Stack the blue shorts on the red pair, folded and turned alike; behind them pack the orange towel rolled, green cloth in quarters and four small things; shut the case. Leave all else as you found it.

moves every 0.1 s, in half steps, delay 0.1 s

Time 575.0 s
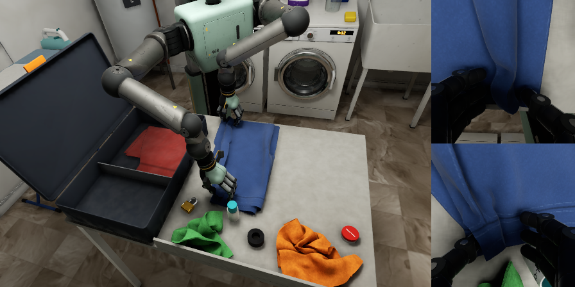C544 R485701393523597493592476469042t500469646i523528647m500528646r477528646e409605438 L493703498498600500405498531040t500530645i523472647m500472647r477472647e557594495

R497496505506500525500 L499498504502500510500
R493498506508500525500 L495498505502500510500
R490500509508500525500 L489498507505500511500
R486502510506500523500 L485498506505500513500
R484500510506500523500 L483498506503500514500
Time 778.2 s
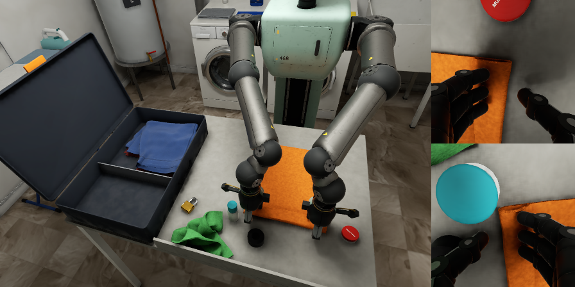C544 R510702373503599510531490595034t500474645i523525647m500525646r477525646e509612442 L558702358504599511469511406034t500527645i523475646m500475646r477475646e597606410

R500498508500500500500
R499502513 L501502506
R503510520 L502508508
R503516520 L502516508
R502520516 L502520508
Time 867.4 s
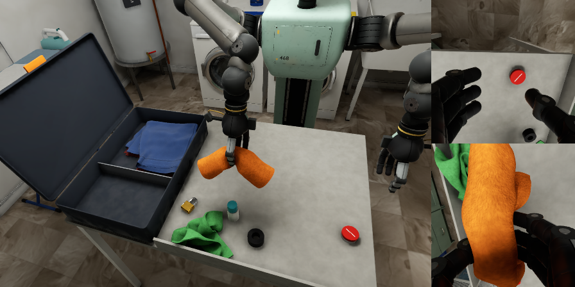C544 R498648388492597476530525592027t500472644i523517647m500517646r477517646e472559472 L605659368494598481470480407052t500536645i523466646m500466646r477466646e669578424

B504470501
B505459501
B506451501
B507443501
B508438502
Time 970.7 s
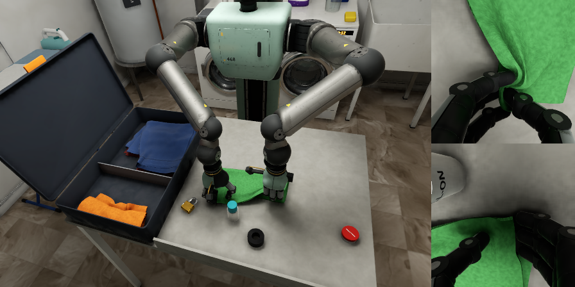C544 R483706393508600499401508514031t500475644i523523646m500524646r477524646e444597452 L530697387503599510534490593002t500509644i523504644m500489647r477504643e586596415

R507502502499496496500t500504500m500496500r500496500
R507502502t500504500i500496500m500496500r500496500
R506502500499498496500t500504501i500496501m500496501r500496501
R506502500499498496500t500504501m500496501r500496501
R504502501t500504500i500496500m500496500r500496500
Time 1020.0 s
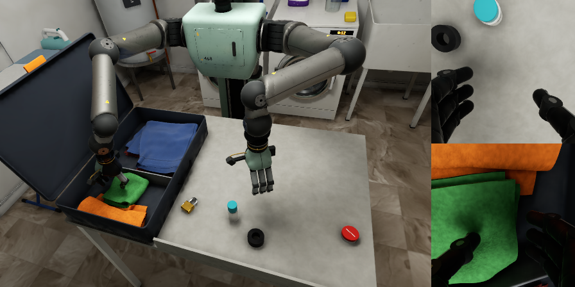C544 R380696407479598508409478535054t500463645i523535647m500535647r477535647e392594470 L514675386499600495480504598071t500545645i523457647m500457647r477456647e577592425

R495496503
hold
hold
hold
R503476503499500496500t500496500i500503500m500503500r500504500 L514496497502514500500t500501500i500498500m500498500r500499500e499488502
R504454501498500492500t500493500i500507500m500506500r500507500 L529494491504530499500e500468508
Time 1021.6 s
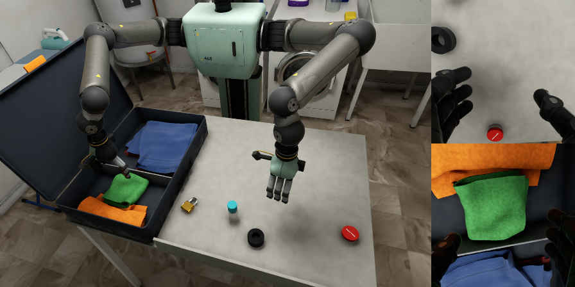C544 R389673404492600503408491537102t500440645i523559647m500559647r477560647e391583474 L535674377500600500547500589073t500546645i523455647m500455647r477455647e583583430

R543482489499500494500 L543498483500538500500
R546486488497502497500 L545498482500538500500
R552490487497502497500 L544498480500538498500
R558492483 L546500480498538499500
R565492481499502496500 L546502480498538500500
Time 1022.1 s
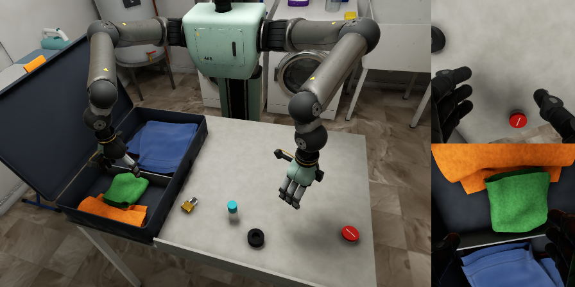C544 R401668400496600501408495538103t500439645i523559647m500559647r477560647e396581472 L547674371500600500575500566073t500546645i523455647m500455647r477455647e586583431

R569492480e554494476 L546504480500536500500
R569494480500502498500e558494477 L546504480500536500500
R571494480498502499500 L547504482500536500500
R571496480497502497500 L545504482500536500500
R573496479 L543504481500536498500e492516492
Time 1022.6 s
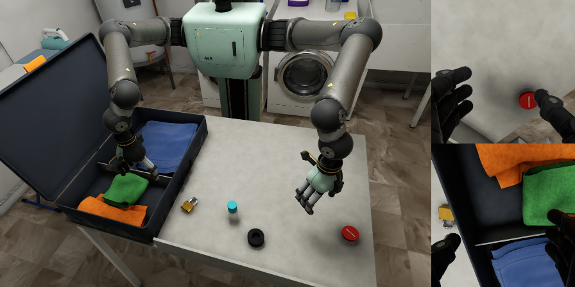C544 R420667393498600501408498540103t500439645i523559647m500559647r477560647e409580466 L560676365500600500593500537073t500546645i523455647m500455647r477455647e587583432

R571496480500502498500 L543506481500536498500
R573498479500502498500 L544508480500538500500
R569504480 L544510478498536500500e488520487
R568512483498502499500 L542510479498536500500e488528485
R566522483 L543514481500534500500e479526483
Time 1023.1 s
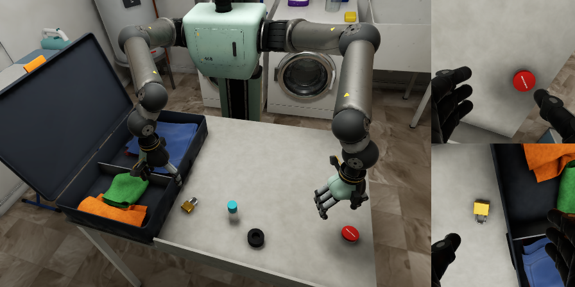C544 R440667387500600501409499541103t500439645i523559647m500559647r477560647e426584460 L572678358500600500600500503073t500546645i523455647m500455647r477455647e586587430

R563530482 L539516482500534498500e474530480
R561536482e584546489 L539518482500534498500e474536480
R558536485e577546495 L537520484500530500500e474540480
R533520493498502500500e549534498 L521510493500518500500
Re518516499 L504500499
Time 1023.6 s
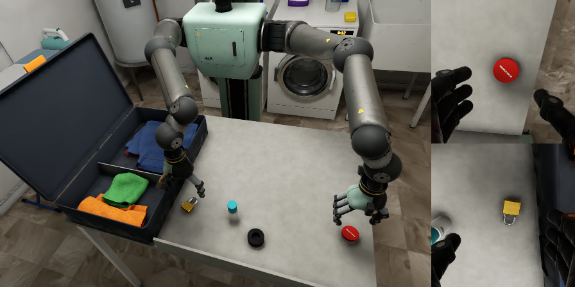C544 R458676381500600500409500542103t500439645i523559647m500559647r477560647e445594457 L584684352500600500596500472073t500546645i523455647m500455647r477455647e582595426

hold
R496498507
hold
hold
R498500509 L500500506
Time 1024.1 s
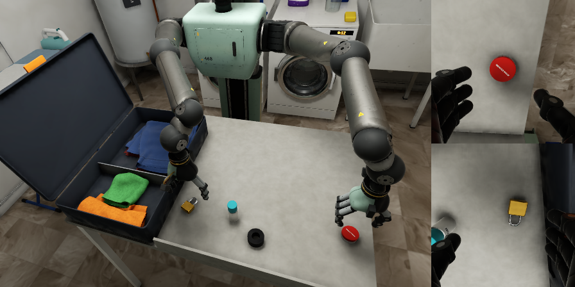C544 R459676380500600500410500543103t500439645i523559647m500559647r477560647e447595457 L584684351500600500595500469073t500546645i523455647m500455647r477455647e581596426

hold
R496498509 L498496507
hold
hold
hold
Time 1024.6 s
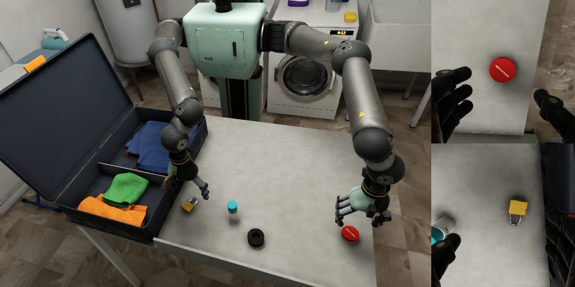C544 R459676381500600500410500543103t500439645i523559647m500559647r477560647e446594457 L584684352500600500595500469073t500546645i523455647m500455647r477455647e582595426

R496530507500506500500 L500518508
R492558508500510500500 L501538510
R491572506 L501548506
R495572505 L499548502
R500570506 L499546504e496540491
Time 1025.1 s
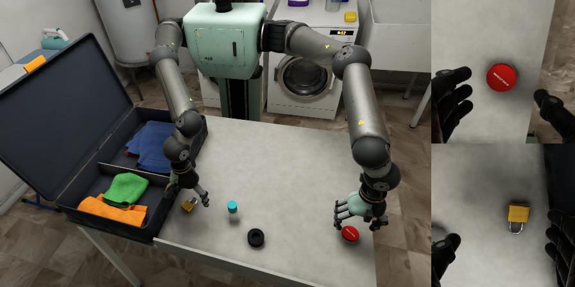C544 R458689381500600500412500547103t500439645i523559647m500559647r477560647e444600456 L585693352500600500595500469073t500546645i523455647m500455647r477455647e583599426

R499560504 L499542504e494540491
R500548506 L500536506e487540491
R500538506 L499530504
R497528505 L499522504
R500524508 L497516505
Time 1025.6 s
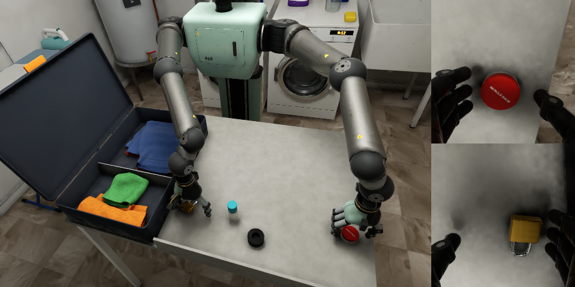C544 R458703381500600500412500547103t500439645i523559647m500559647r477560647e446610455 L585704352500600500595500469073t500546645i523455647m500455647r477455647e582607425

R497510505
hold
hold
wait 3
R496496507 L497496505
R494496508
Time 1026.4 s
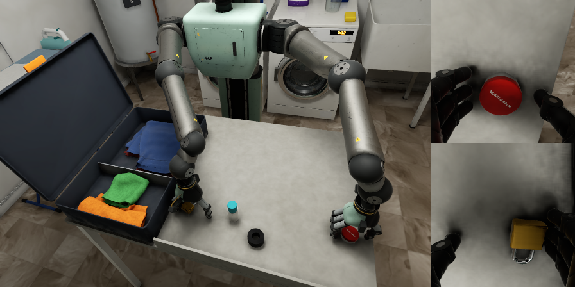C544 R458706381500600500412500547103t500439645i523559647m500559647r477560647e447613456 L585705352500600500595500469073t500546645i523455647m500455647r477455647e581609424

hold
hold
hold
R500498506500502500500t500505500i500498500m500498500r500498500 Lt500497500i500503500m500503500r500503500
Rt500506500i500496500m500496500r500496500 Lt500495500i500505500m500505500r500505500
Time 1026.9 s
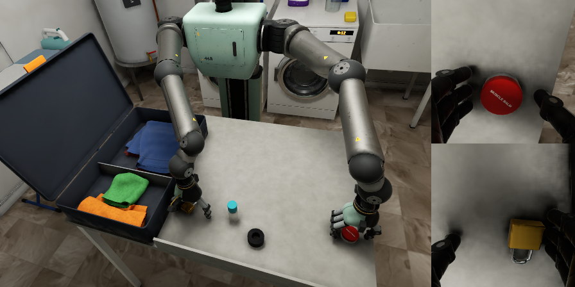C544 R458706381500600500412500547103t500439645i523559647m500559647r477560647e446613455 L584705352500600500595500469073t500546645i523455647m500455647r477455647e581609424

R498498507500502500500
Ri500496500m500496500r500496500 L497496505t500495500i500505500m500505500r500505500
R496498509500502498500i500496500m500496500r500496500 Lt500495500i500505500m500505500r500505500
Ri500496500m500496500 Lt500495500i500505500m500505500r500505500
R496498507500502500500t500502500i500496500m500501500r500496500 Lt500495500i500505500m500505500r500505500
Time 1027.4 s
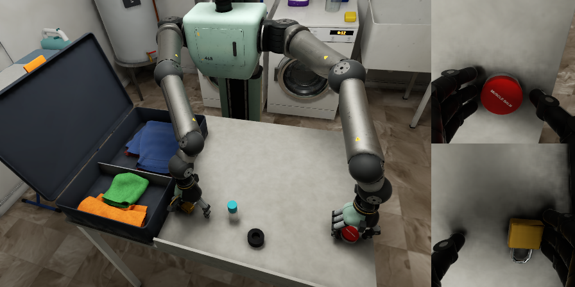C544 R458706381500600500413500549093t500444645i523554647m500554647r477554647e446613455 L584705352500600500595500469060t500540645i523462647m500462647r477462647e581609424

R498498507500502500500t500503500i500496500r500496500 Lt500495500i500505500m500505500r500505500
R498498507500502500500t500503500i500496500r500496500 Lt500495500i500505500m500505500r500505500
R496498507500502500500t500503500i500496500r500496500 Lt500495500i500505500m500505500r500505500
R496498507498502500500t500503500i500496500r500496500 Lt500495500i500505500m500505500r500505500
R496498507498502500500t500503500i500495500r500496500 Lt500495500i500505500m500506500r500505500
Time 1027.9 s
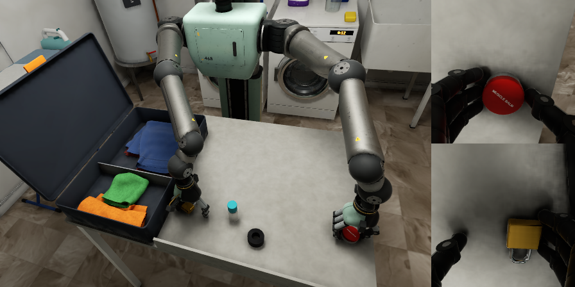C544 R457706381500600500414500550091t500447645i523548647m500555647r477549647e445613455 L584705352500600500595500469048t500534645i523469647m500468647r477469647e581609424

R494496510500502500500t500503500i500495500r500501500 Lt500500499i500505500m500501500r500505500
R494498510500502500500t500503500i500495500r500501500 Li500505500r500505500
R496498507500502500500t500503500i500495500 Li500505500r500505500
R496498507500502500500t500503500i500495500 Li500505500r500505500
R496498507500502500500t500503500i500495500 Li500505500r500505500
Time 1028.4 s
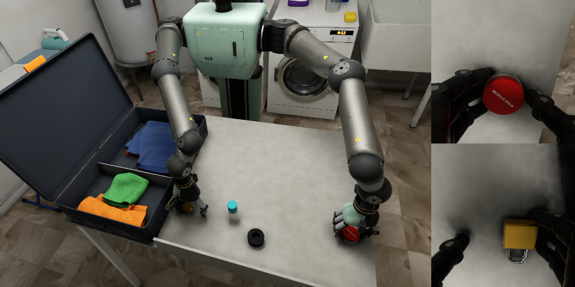C544 R457706381500600500414500552087t500451645i523541647m500556647r477548647e444612455 L584705352500600500595500469048t500534645i523476647m500469647r477476647e581609424

R496498507t500503500i500495500 Lt500500501i500505500r500501500
R496498509500502500500t500503500i500495500 Li500505500
R496498509500504500500i500495500 Li500505500
R494498508t500502500i500495500 Li500505500
R494498508t500502500i500495500 Li500506500
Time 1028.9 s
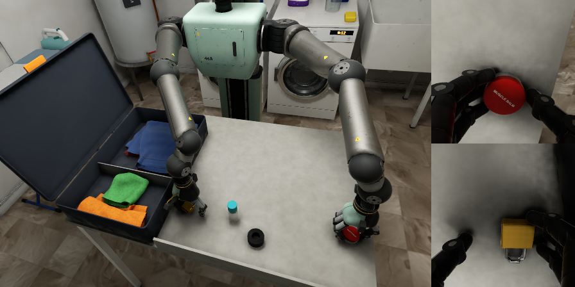C544 R456706382500600500416500554084t500454645i523535647m500556647r477548647e443612455 L584705352500600500595500469048t500535645i523482647m500469647r477477647e581609424

R496498507500502498500t500502500i500495500 Lt500495499i500501499m500503499r500503499
R496498509t500502500i500495500 Lt500491498i500502499m500505499r500505499
Rt500504500i500494500 Lt500487497i500504498m500506499r500506498
Rt500504500i500494500 Li500505498
Rt500504500i500494500 Li500506498m500506499r500506499
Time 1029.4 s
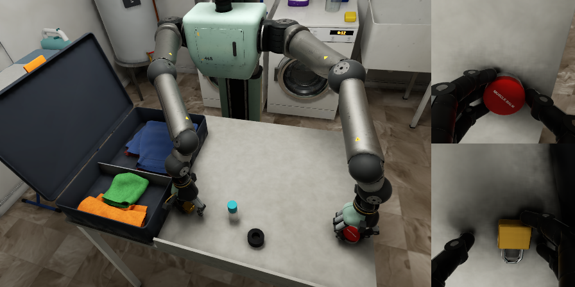C544 R455706382500600500416500555081t500457645i523528647m500556647r477548647e441611455 L584705352500600500595500469045t500533645i523484647m500470647r477478647e581609424

Rt500505500i500494500 Lm500507499
Ri500494500
Rt500505500i500494500
Rt500505500i500494500
Rt500505500i500494500
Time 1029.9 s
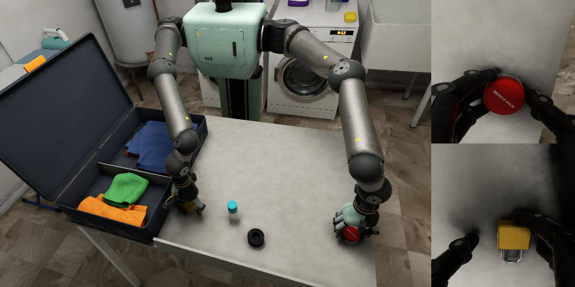C544 R455706382500600500416500555076t500462645i523520647m500556647r477548647e441611455 L584705352500600500595500469045t500533645i523484647m500471647r477478647e581609424

Rt500505500i500494500
Rt500505500i500493500
Rt500505500i500493500
Rt500505500i500493500
Rt500506500i500493499
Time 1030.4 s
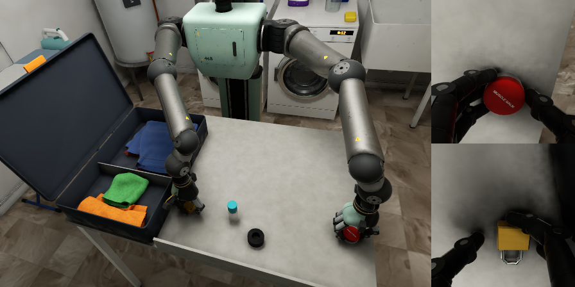C544 R455706382500600500416500554069t500469645i523511648m500556647r477548647e441611455 L584705352500600500595500469045t500533645i523484647m500471647r477478647e581609424

Rt500506500i500494499
Rt500506500
Rt500506500
Rt500506500
R497498505t500506500i500499500
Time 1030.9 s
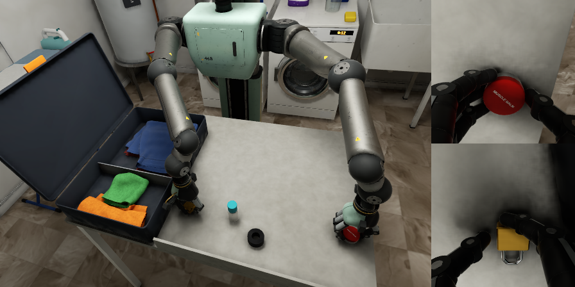C544 R455706382500600500416500554061t500477645i523505647m500556647r477548647e441611455 L584705352500600500595500469045t500533645i523484647m500471647r477478647e581609424

Rt500506500
Rt500506500
Rt500506500 Lr500507498
Rt500506500
Rt500502499i500499500
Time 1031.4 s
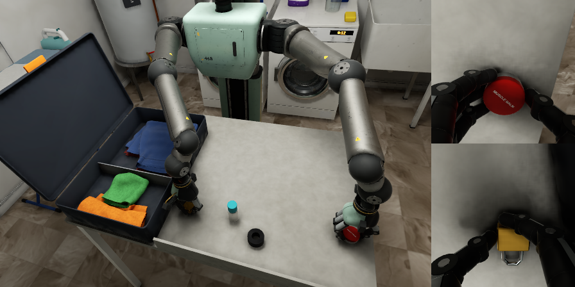C544 R455706382500600500416500554053t500484645i523504647m500556647r477548647e441611455 L584705352500600500595500469045t500533645i523484647m500471647r477478647e581609424

Rt500505497i500497498m500497500r500497499
Rt500509495i500494497m500494500r500494500
Rt500513494i500493497m500492501r500492500
R500498506t500510495
Rt500507498i500496499m500495500r500494500
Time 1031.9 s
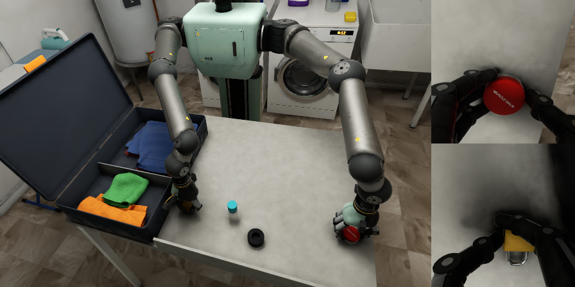C544 R455706382500600500416500554039t500493641i523499644m500550647r477545647e441611455 L584705352500600500595500469045t500533645i523484647m500471647r477478647e581609424

Ri500497500r500492500
R499498504
Rt500506498m500496500r500491499
Rt500507497i500497499
R500498506
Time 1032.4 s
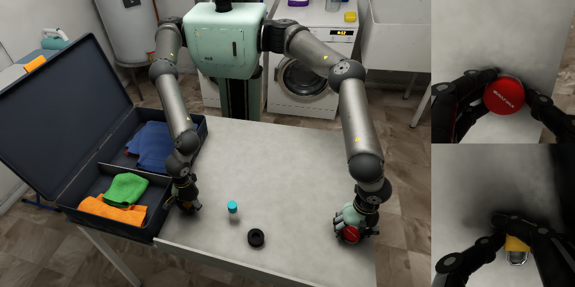C544 R455706382500600500416500554037t500494642i523495644m500548647r477544647e442611455 L584705352500600500595500469045t500533645i523484647m500471647r477478647e581609424

Rm500495500
Rt500507497r500491500
R500496506t500504499i500501501m500497500r500493500
R500492506 L499492504
R499488504 L499488504
R497482505t500506498 L500482506
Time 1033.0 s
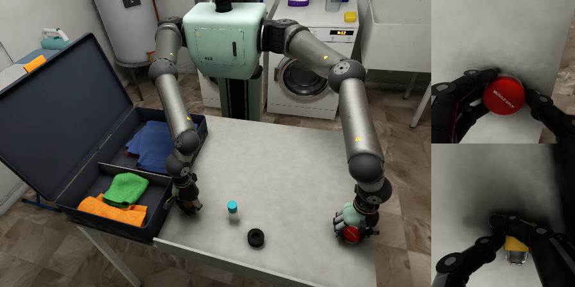C544 R456705382500600500416500554037t500493643i523494644m500548647r477544647e442611455 L584704352500600500595500469045t500533645i523484647m500471647r477478647e581609424

R500478506 L498476507
R500470506 L498470507
R500466506t500508497m500496500r500491500 L497466505
R499462504t500509495i500499499m500495499r500490499 L499462504
R501460504t500510495m500494500r500489499 L499460504
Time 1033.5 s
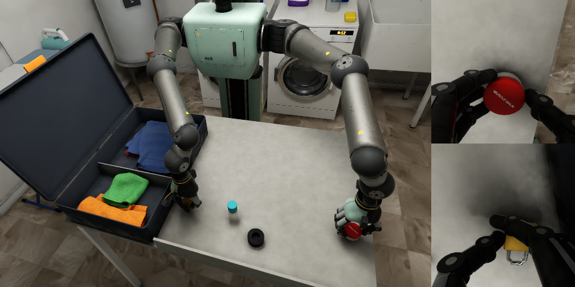C544 R456699382500600500416500555037t500494643i523494644m500548647r477544647e441607455 L584699352500600500595500469045t500533645i523484647m500471647r477478647e583605425

R501470506 L500472506
R500488508m500493500 L500486506
hold
hold
hold
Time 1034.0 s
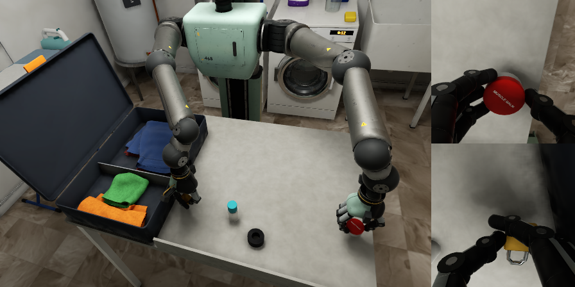C544 R456694382500600500416500554036t500495643i523493643m500548647r477544647e441604455 L584693352500600500595500469045t500533645i523484647m500471647r477478647e583602425

hold
R498470507e513498503 L496476507
R498442507500498500500 L490454509
R496430507500496500500 L483444513
R492432510500496502500 L473446517
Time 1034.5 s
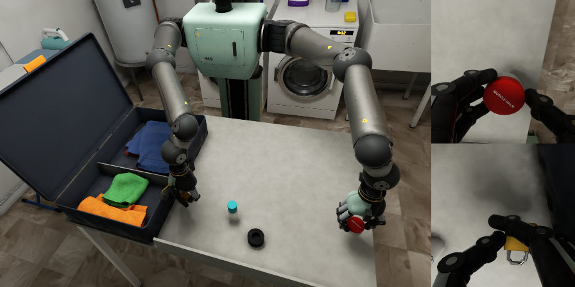C544 R456688381500600500416500554036t500495643i523493643m500548647r477544647e441601456 L584689353500600500595500469045t500533645i523484647m500471647r477478647e584600426

R483440515500496502500 L464452520
R472448518500494502500 L454460522
R456456522 L445466527
R449468526502496500500 L442472530e502478508
R443476529502496500500 L439478528e493474504
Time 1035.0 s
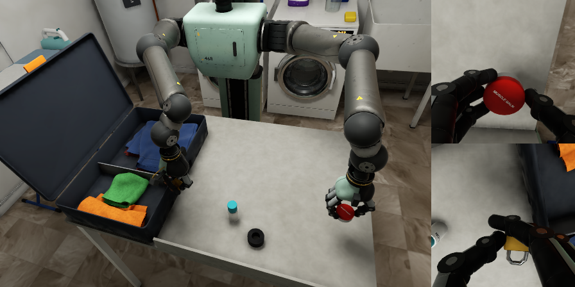C544 R451673384499600500413499550036t500495643i523493643m500548647r477544647e435589458 L574677357500600500595500469045t500533645i523484647m500471647r477478647e587593429

R443482529502496501500 L441482526e490482501
R441490528502496501500 L439486528500500500500e489490497
R443496527500496502500 L439490526e485486498
R443498527500496502500 L439492526e481482497
R441498528500496502500 L439490526e480488495
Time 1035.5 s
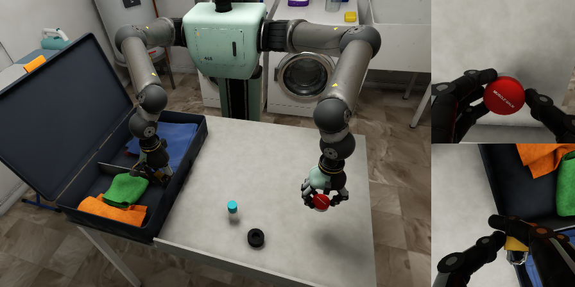C544 R436670390498600501412498547036t500495643i523493643m500548647r477544647e419583462 L557674364500600500595500469045t500533645i523484647m500471647r477478647e587587430

R437500529 L437490527e480494493
R437500527502496501500t500510495 L437492527e477496491
R437500527 L439492526e471490491
R439500528500496500500 L440494524e467484492
R439502528500496500500 L438494524e465484492
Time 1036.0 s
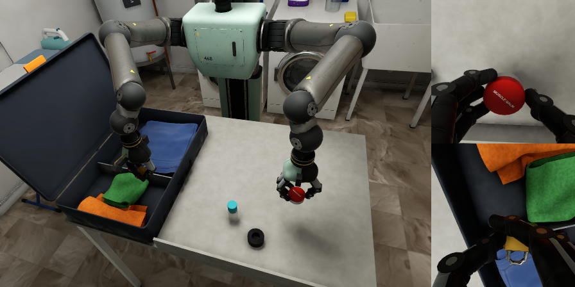C544 R419670396497600502410496544036t500495643i523493643m500548647r477544647e406580467 L541672370500600500595500469044t500533645i523484647m500471647r477478647e582584429

R437500527500496502500 L436494525
R439500526 L438494524
R442500525500498502500 L440496524
R445504527500496502500 L440496524
R443504527500496502500 L438496524
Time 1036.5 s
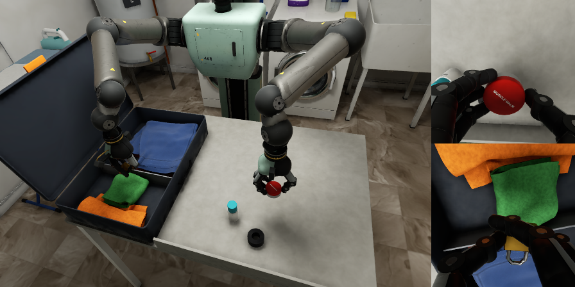C544 R403671402496600502409496541036t500495643i523493643m500548647r477544647e395579474 L524671376500600500595500469044t500533645i523484647m500471647r477478647e575581428

R441504528 L436496523
R441506528500496500500 L436496523e449486493
R442510525500496500500 L438496522e446476497
R443512527500496502500 L438494522e448486497
R447516526 L440498522e449498495
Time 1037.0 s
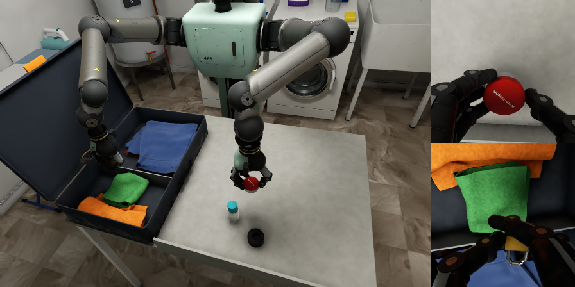C544 R387673409495600502407495537036t500495643i523493643m500548647r477544647e386579480 L507671381500600500595500469044t500533645i523484647m500471647r477478647e563578426

R454516522500498500500 L439498520
R461518518500496500500 L439498520
R469522516e485526500 L439498520
R476528512500498502500e485536498 L439498520
R484534510 L437498520
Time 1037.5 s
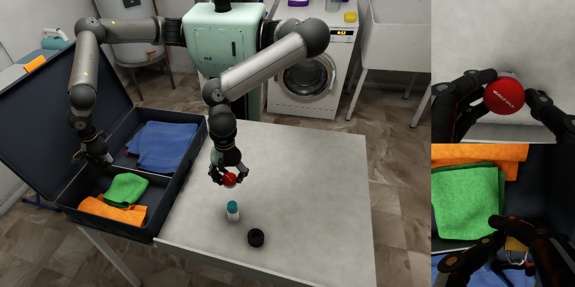C544 R375679414495600502406494535036t500495643i523493643m500548647r477544647e380582484 L490670386500600500595500469044t500533645i523484647m500471647r477478647e551578425

R490540509 L439498520
R494542508 L445498518
R497526505t500511494e498528490 L466498513498500500500
hold
R502496501
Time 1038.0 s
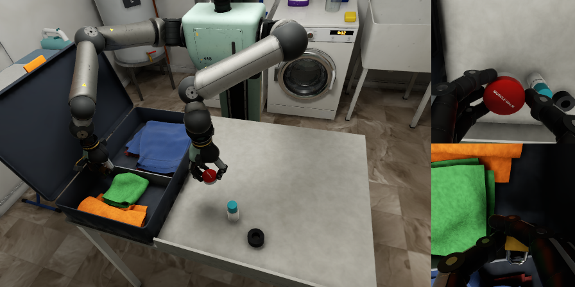C544 R372689415494600502406494534036t500495643i523493643m500548647r477544647e377589484 L474670391500600500595500469045t500533645i523484647m500471647r477478647e539579425

hold
hold
hold
R504498501 L502498500
R506496499 L506500499
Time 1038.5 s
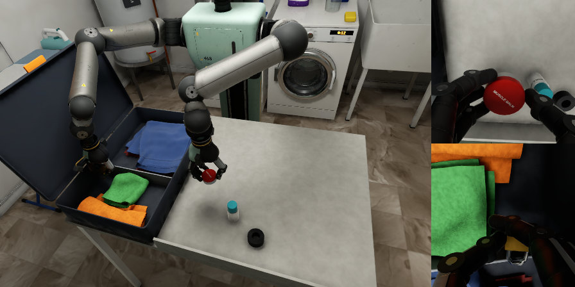C544 R372689415494600502406494534036t500495642i523493643m500549647r477544647e376590484 L475670391500600500595500469045t500533645i523484647m500471647r477478647e539579425

R506496499
hold
hold
Lt500490498i500504499m500507498r500508497
R502498501
